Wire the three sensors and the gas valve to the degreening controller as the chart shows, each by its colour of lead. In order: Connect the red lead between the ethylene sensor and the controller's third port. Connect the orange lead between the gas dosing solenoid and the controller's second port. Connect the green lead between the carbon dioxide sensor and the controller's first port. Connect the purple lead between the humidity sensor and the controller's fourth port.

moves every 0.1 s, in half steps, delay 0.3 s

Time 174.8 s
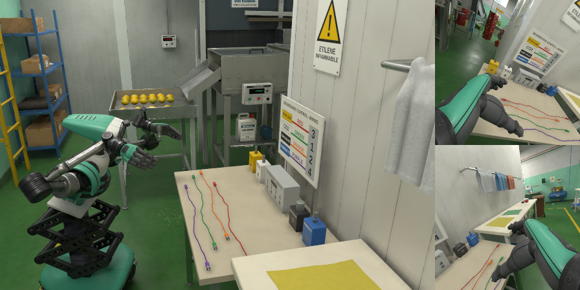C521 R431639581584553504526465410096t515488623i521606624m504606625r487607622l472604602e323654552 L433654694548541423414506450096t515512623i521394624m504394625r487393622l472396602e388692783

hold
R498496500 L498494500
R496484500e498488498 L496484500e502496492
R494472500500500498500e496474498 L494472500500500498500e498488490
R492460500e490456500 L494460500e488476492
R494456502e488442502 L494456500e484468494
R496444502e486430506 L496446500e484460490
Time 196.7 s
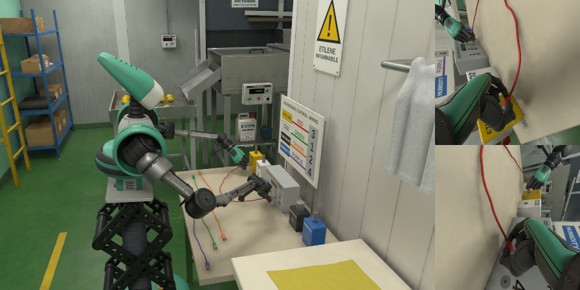C521 R561711628562577516476500597002t519534606i518558608m506545562r489543556l477542551e482665538 L541710723566570527480482596003t519467607i519442608m506455563r490456556l478458551e428651715

R508498502 L508498502
R508500500 L508498502t501487493
Rt500512495i503487492l501499500 Lt501485492i502514491
Rt500514493i503485490 Lt501482490i502516489
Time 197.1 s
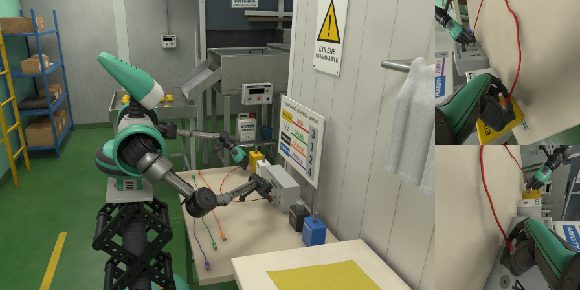C521 R562711628562577516475500597002t519534606i518558608m506545562r489543556l477542551e482665539 L541710723566571526481482597003t519467607i519442608m506455563r490456556l478458551e430651714

Rt501517492i504483488 Lt501480488i503518487
Rt501519490i504481486 L505498503t502478487i504520486
Rt502521489i505480485 Lt502476485i504522484
Rt502521488i505479484
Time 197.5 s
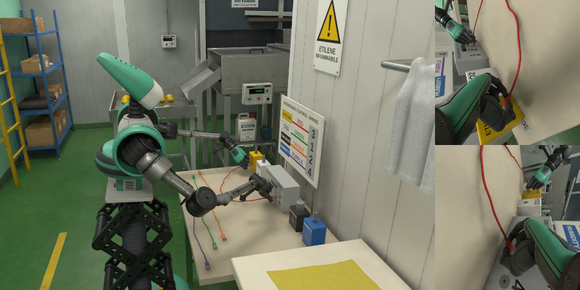C521 R563711628562577516475500597002t519534605i519557607m506545562r490543556l478542551e482664540 L542710723566571526481482597003t519467607i519442608m506455563r490456556l478458551e430651714

Lt502476484
R508498500 L509498504
R512498500 L513496507
R518498502 L517494508
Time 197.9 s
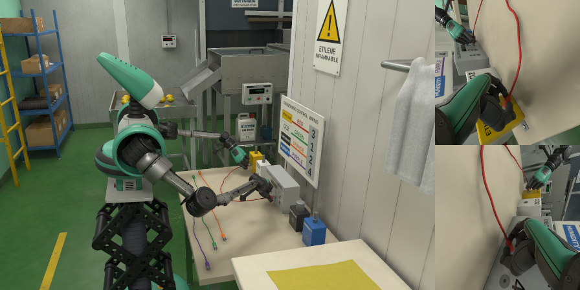C521 R563711628562577516475500597001t518535605i518557607m506545562r490543556l478542551e482664540 L542710723565571526481482597003t519467607i519442608m506455563r490456556l478458551e431651714

R520500500500500500500 L518494510
R523498499 L520496510
R525498499 L522496513
R527498499 L522496513
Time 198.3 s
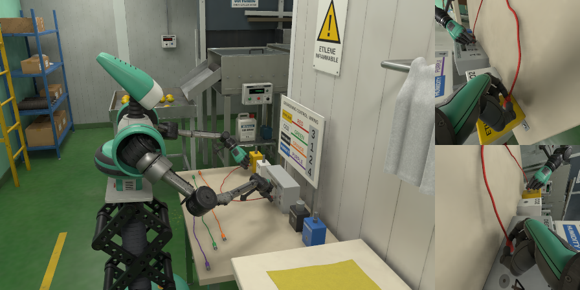C521 R564711628561577516475500597001t519536604i519557607m506545562r490543556l478542551e483664541 L543710723565571526481482597003t521467607i519442608m506455563r490456556l478458551e432651713

R525498497t501519491 L520498512
R521498498
Rt501520488i505479486
hold
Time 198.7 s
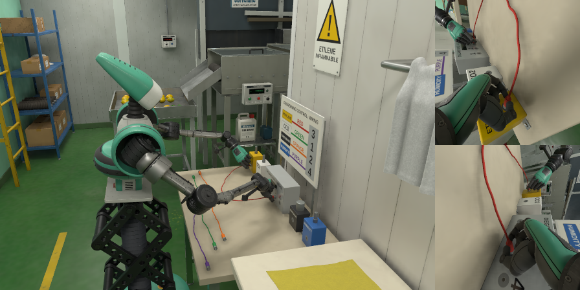C521 R565711629561578516475500597001t520536604i519557606m506545562r490543556l478542551e483663542 L544709723565571525482482597003t522466606i519442608m506455563r490456556l478458551e434651712

L516498510
R519498498
R513498499 L511498506
R509498498t500514493i503485491 L507500504t499483490i503517490
R507500497t500504498i501495498 L504500501t500495498i501506498
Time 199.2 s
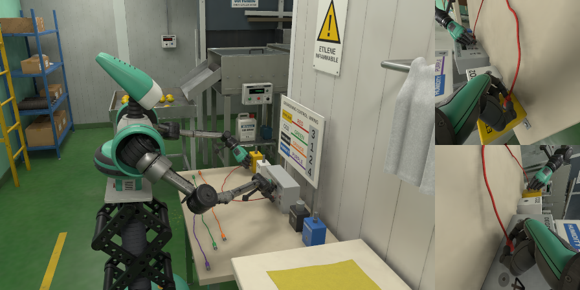C521 R565711628561577516474500597000t520536603i519558607m506545562r490543556l478542551e483663543 L544709724565571525482482597003t522466606i519442608m506455563r490456556l478458551e435651712

R505500497t500499500i500499500 L504500501t500501500i500499500
Rt500498500i500501500
Rt500498500 L504500501t500502500i499498500
Rt500497500i500501499 Lt500503500i500498500
